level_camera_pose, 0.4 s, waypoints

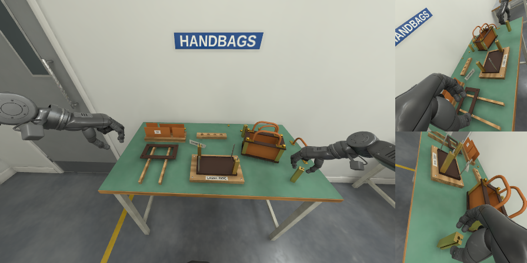R 481 506 380, 0 100 0, -80 0 60, 36, tips 15 21 124, 23 73 125, 6 72 125, -10 41 66, -21 39 59. L -293 308 340, 13 98 11, -72 17 -67, 30, tips 15 -24 124, 24 -70 125, 6 -69 125, -10 -40 66, -21 -39 59. Base. Camera 1410, 0 61 79, 100 0 0
R620627345500600500420500560036t500500500i500500500m500500500r500500500l500500500 L427577335513598511428517433030t500500500i500500500m500500500r500500500l500500500 B500500500

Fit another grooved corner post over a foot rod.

R620631345500600500420500559036 L427577335513599512428517433030l499500499 B500501500
